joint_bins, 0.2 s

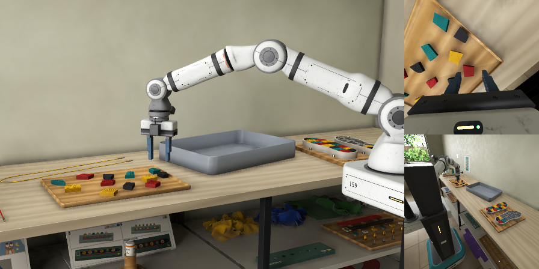R joints 43 61 52 0 67 92, 588 -496 101, 0 0 -100, -70 71 0, 49. Torso joints 507. Base. Camera 1242 1019 492, -46 -87 -19, -88 47 1

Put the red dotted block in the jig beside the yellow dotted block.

126 138 118 129 127 136 113 128 128 128 128
